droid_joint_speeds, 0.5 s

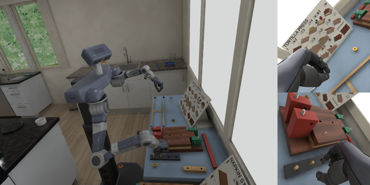R joints 81 34 -80 104 56 -77 -35, 432 -228 76, -1 0 -100, 71 71 0, 12, tips 15 28 125, 15 65 126, 6 44 74, -10 40 66, -22 39 60. L joints 95 78 -77 115 79 -70 8, 414 360 243, 0 0 -100, -98 17 0, 0, tips 15 -44 124, 24 -53 125, 6 -51 126, -10 -41 61, -22 -40 55. Torso joints 661. Base. Camera 502 -967 887, -19 88 -43, 98 14 -13

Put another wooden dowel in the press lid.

[0.08, -0.15, -0.21, -0.06, -0.18, 0.16, -0.04, 0.96, 0.001, 0.012, 0.000, 0.000, -0.014, -0.001, 0.000, 0.000, 0.000, 0.000, 0.000, 0.000, 0.000, 0.000, 0.000, 0.00, 0.00, 0.00, 0.00, 0.00, 0.00, 0.00, 1.00, 0.000, 0.000, 0.000, 0.000, 0.000, 0.000, 0.000, 0.000, 0.000, 0.000, 0.000, 0.000, 0.000, 0.000, 0.000, 0.001, 0.000, 0.000, 0.000]
